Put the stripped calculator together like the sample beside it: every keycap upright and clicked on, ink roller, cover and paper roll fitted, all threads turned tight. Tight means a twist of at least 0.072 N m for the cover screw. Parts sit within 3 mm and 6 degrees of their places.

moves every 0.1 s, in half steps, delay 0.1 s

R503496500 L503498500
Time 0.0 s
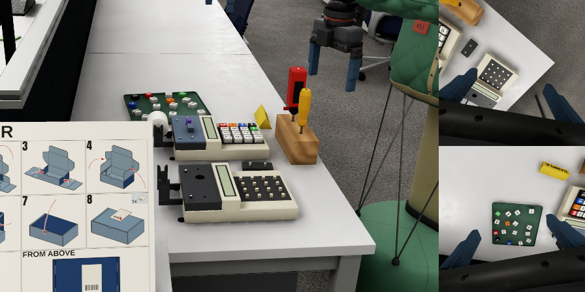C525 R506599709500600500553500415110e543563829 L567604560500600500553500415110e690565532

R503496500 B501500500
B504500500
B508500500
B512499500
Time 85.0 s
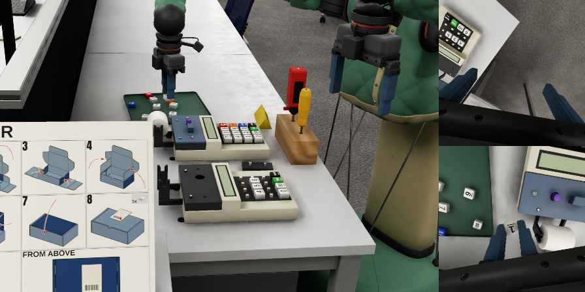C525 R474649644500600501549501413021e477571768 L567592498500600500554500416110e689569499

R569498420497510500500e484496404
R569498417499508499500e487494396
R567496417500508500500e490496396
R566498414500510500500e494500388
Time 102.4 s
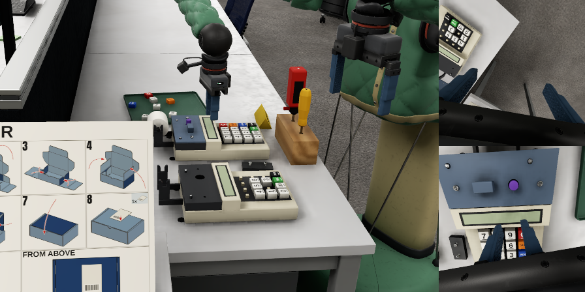C525 R504657629500600500469500595030e474568748 L567592498500600500554500416110e689569499

R454498605500494500500e520508606
R454496605500494500500e524516607
R454498605500494500500e530516604
R452498607500492500500
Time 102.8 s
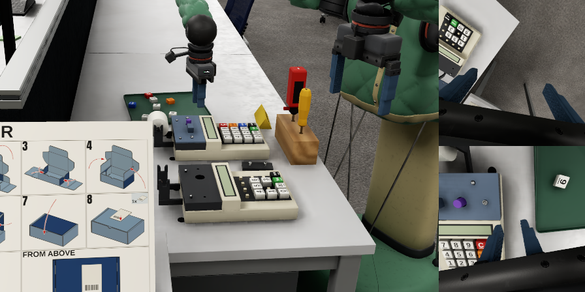C525 R493657654500600499464501593030e479569773 L567592498500600500554500416110e689569499

R452498607501492501500
R452498607501494501500
R454500603501494499500e544520590
R454504605501494499500e548518585
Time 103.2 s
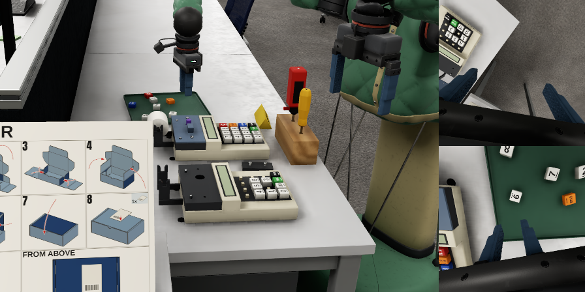C525 R483657676500600499460500591030e489574797 L567592498500600500554500416110e689569499

R452510604500494500500e549524578
R458526595501492501500e544530567
R462542585501492501500e536528552
R475550557
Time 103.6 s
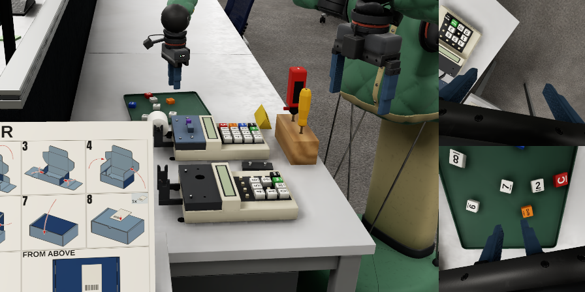C525 R473661698500600500454500589030e500579817 L567592498500600500554500416110e689569499

R488544527500498500500
R497524509
hold
R503498500
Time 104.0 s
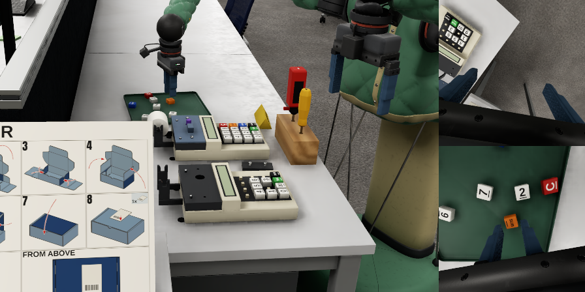C525 R470669703501600500453500588030e504583821 L566592498500600500554500416110e689569499

hold
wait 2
R501496499
R503496497
hold
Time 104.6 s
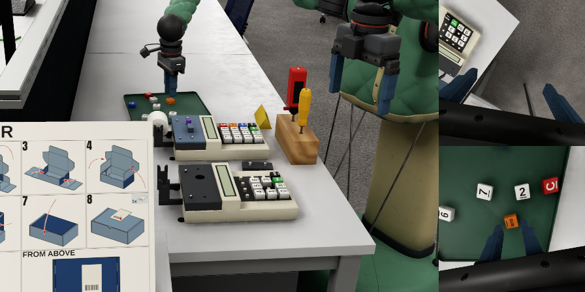C525 R470669703501600500453500588030e504583821 L566592498500600500554500416110e689569499

hold
R501498501
hold
R501506501
R501518501
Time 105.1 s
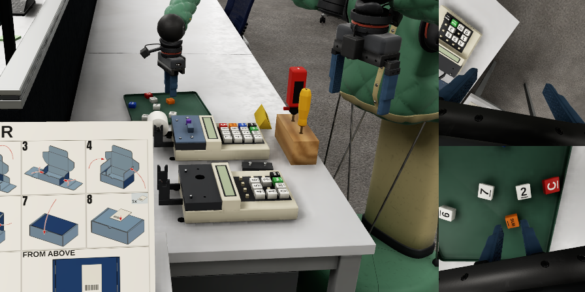C525 R471669703500600500453500588030e504583821 L566592498500600500554500416110e689569499

R501524501
R501520501
R501514501
hold
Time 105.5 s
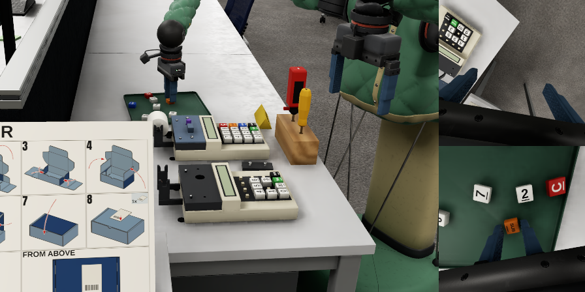C525 R470674703501600500453500588030e503584820 L566592498500600500554500416110e689569499

hold
R503496500499500501470
hold
R501498501
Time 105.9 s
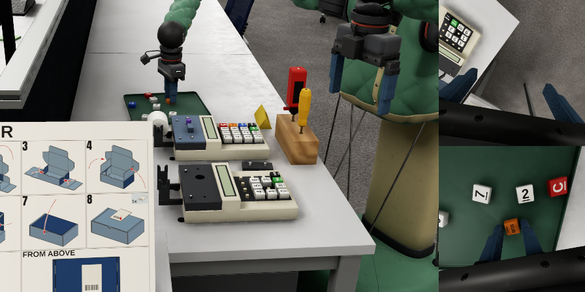C525 R471675703500600499453500588030e503584820 L566592498500600500554500416110e689569499

hold
R500494500
R500470500500498500500
R504444496500494500500e497482494
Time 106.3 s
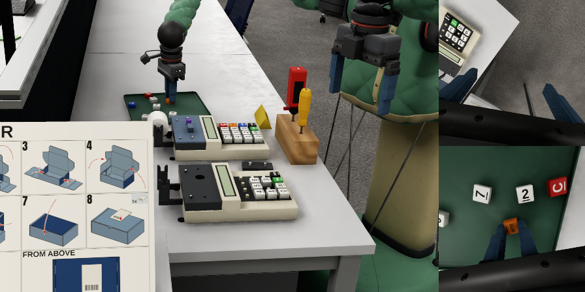C525 R470674703500600499453500588021e503584820 L566592498500600500554500416110e689569499

R517424477500488500500
R530420454501480501500
R543442430503476500500
R552472411501476499500
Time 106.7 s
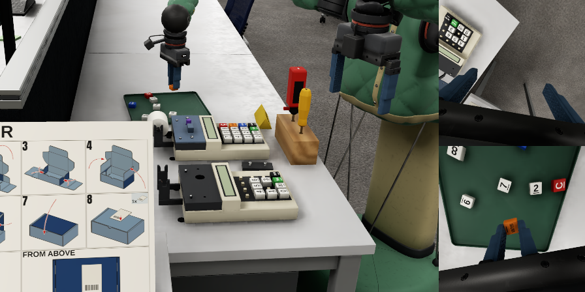C525 R475659696499600500443500582021e502580819 L567592498500600500554500416110e689570499

R556490407499476499500e442470408
R556496407499476499500
R558496406500476500500
R559498404500476500500e446482389
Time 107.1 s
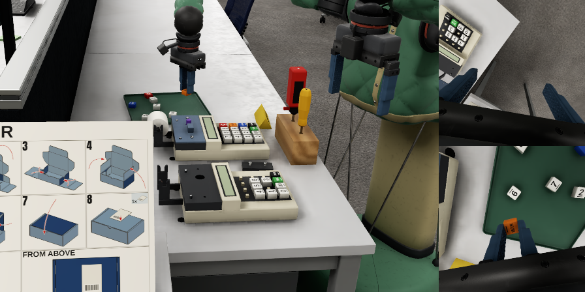C525 R484657678500600500431500573021e491574802 L566592498500600500554500416110e689569499

R556496404497476500500e453484388
R554498404497476500500e458482382
R552498403499476499500
R551498402500476500500
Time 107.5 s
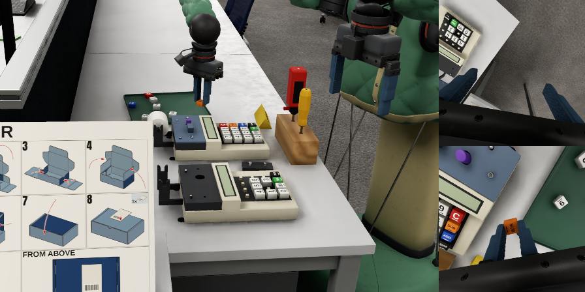C525 R498657655500600500418500557021e481570778 L567592498500600500554500416110e689569499

R548498402500476500500
R546498400497476500500e479492372
R545496399497476500500
R542496402497476500500
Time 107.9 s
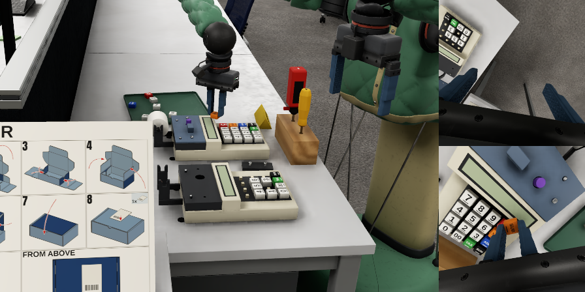C525 R506657635500600501410500544021e475567752 L567592497500600500554500416110e689569499

R539498402500476500500
R535496398500476500500e501504378
R534498396499476499500e508504377
R534498396497476500500
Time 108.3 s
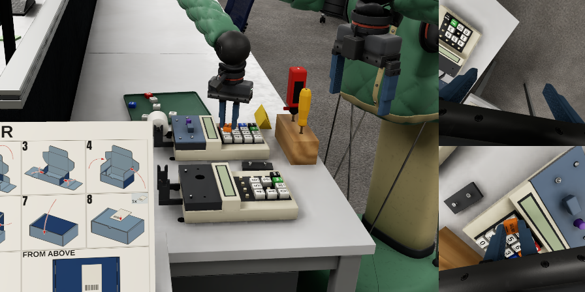C525 R515657610500600501403500525021e474567727 L567592498500600500554500416110e689569499

R532496398499476501500
R529496395499476501500
R528498396497476500500
R531498396499476499500
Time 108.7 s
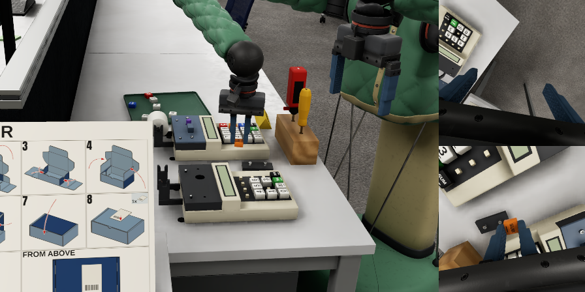C525 R522657587500600501400500507021e477568704 L567592497500600500554500416110e689569499

R529500401500478500500e534518393
R527504406499478501500e537518399
R519514432497482500500
R512522462497488500500
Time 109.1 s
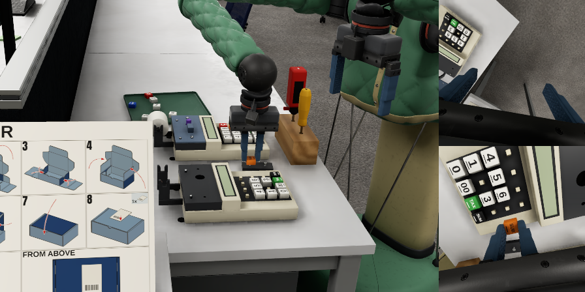C525 R528658566500600501401500490021e483571682 L567592497500600500554500416110e689569499

R504514484
hold
hold
hold
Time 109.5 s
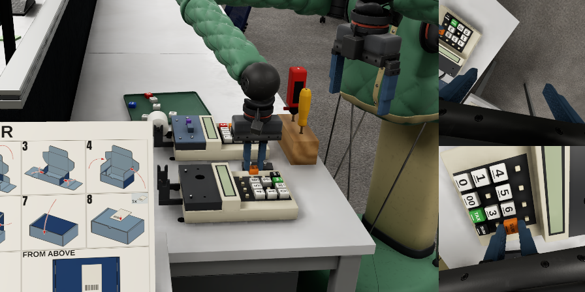C525 R529661562500600500401500486021e485573677 L567592498500600500554500416110e689569499

hold
R500498503
hold
R500498506
hold
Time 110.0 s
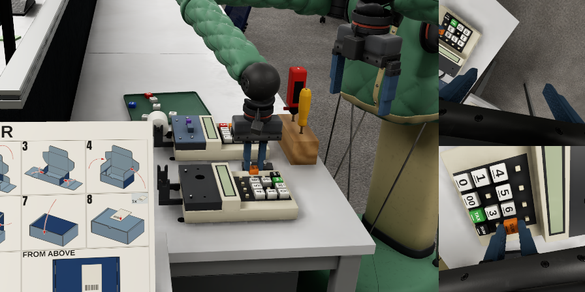C525 R529661562500600500401500487021e485573677 L567592497500600500554500416110e689569499

hold
hold
R499506504
R500516506
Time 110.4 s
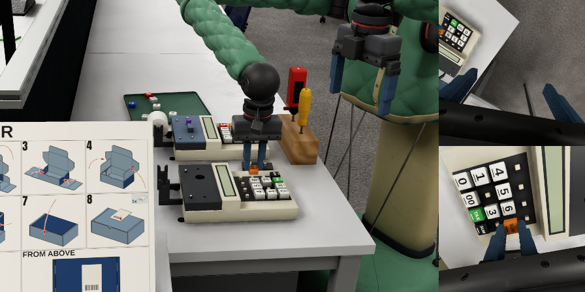C525 R529662562500600500401500487021e485574677 L567592498500600500554500416110e689569499

R500518506
R500516503
R500518503
R500520503
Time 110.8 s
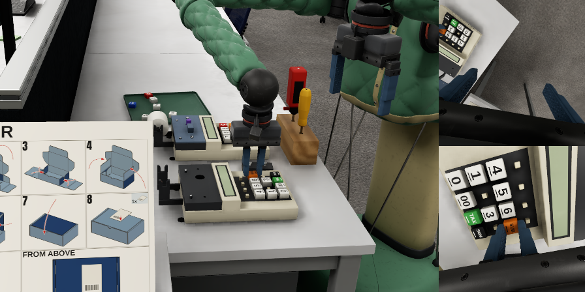C525 R528666563500600500401500487021e485576677 L567592498500600500554500416110e689569499

R500514503
R500514503
hold
hold
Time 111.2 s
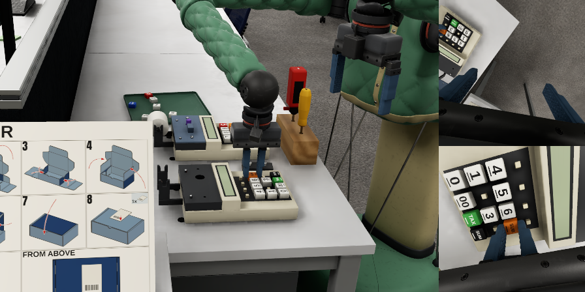C525 R529666563500600499401500487021e485577677 L567592498500600500554500416110e689569499

R500506503
R500500503501500501510
R500498503501500501509
hold
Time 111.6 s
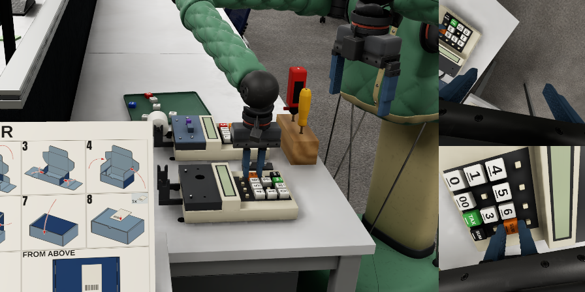C525 R528666563500600500401500487028e485576677 L567593497500600500554500416110e689569499

hold
R500490506
R499468510
R492446520
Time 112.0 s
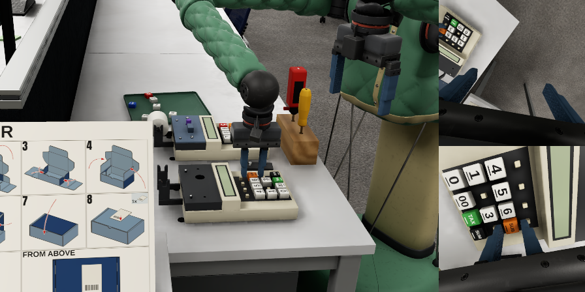C525 R528666563500600500401500487030e485576677 L567592498500600500554500416110e689569499

R477442547
R459452577499502499500e473478574
R448468594499504499500e470484588
R448484600e473494588
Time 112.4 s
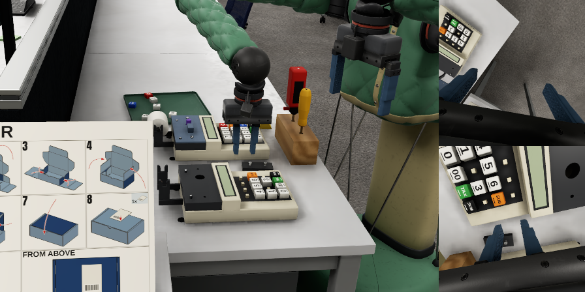C525 R522655575500600499401500488030e481570688 L567592498500600500554500416110e689569499

R447492601503502500500
R448496600503504500500
R448500600
R447498601500502500500e486504601
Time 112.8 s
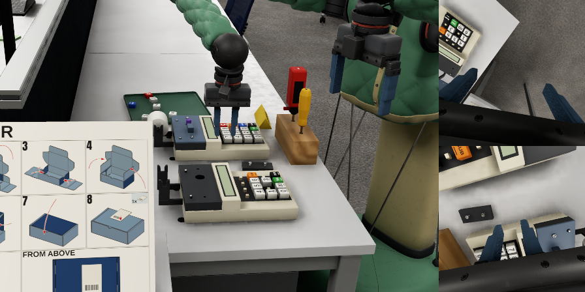C525 R511654596500600500401500490030e475567711 L567592498500600500554500416110e689569499

R445498603500504500500
R445496603
R448498600500502500500
R448498600500502500500e504506596
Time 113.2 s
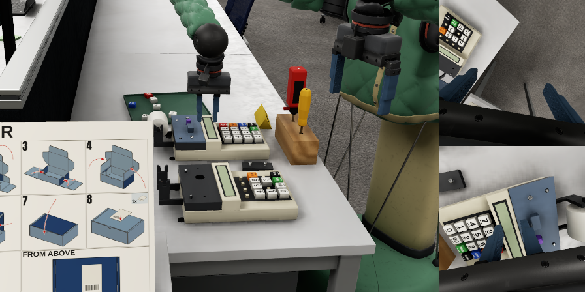C525 R499654618500600500400500492030e473568735 L567592498500600500554500416110e689569499

R448498600501504499500
R447496601
R445498600500502500500
R445498600501504501500e520510594
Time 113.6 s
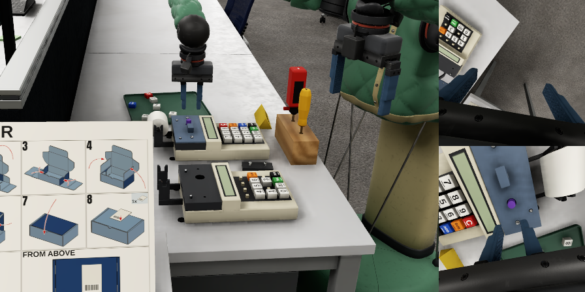C525 R488654639500600500400500494030e476569759 L567592498500600500554500416110e689569499

R445498603501504501500e524510590
R448496600e527512587
R448498600500502500500e531514589
R447502601500504500500e534518586
